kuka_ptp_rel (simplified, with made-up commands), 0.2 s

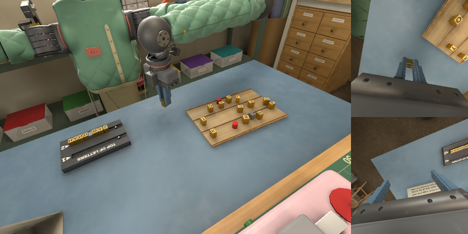R joints 114 67 -84 111 -71 112 -132, 633 -410 273, 0 0 -100, 0 100 0, 110. L joints 103 48 -92 122 101 -92 5, 631 155 79, 0 1 -100, 93 36 0, 17. Torso joints 454. Camera 1119 37 442, -72 22 -66, 36 93 -8

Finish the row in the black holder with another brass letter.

L: PTP_REL {A1 -0.30, A2 -5.91, A3 0.41, A4 -1.29, A5 0.35, A6 0.89, A7 0.34}
L: GRIP(10.4)
